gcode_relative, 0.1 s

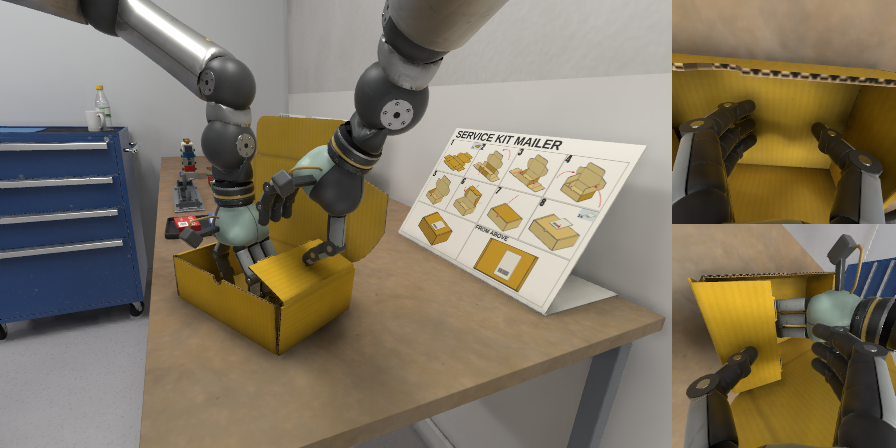R 484 -122 135, -3 61 -79, -5 79 61, 62, tips 0 -40 145, 23 40 147, 0 40 147, -23 40 147. L 466 -21 21, 4 -1 -100, -5 100 -1, 65, tips 0 41 145, 23 -40 146, 0 -41 147, -23 -40 147. Base. Camera 148 -485 310, 73 62 -31, 65 -76 3

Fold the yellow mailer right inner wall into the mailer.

T1 G91 G1 X1.2 Y-15.0 Z3.0 A0.0 B0.0 C0.0 S62.9
T2 G91 G1 X0.0 Y0.3 Z0.0 A0.0 B0.0 C0.0 S71.4
